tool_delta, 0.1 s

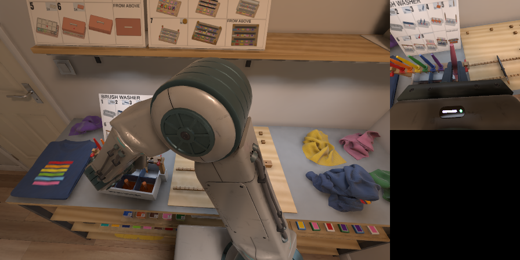R -201 523 388, 11 65 76, 99 -1 -13, 11. Base. Camera 802, 0 72 70, 100 0 0

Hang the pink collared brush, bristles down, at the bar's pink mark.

R533474499501518501489 B500500500
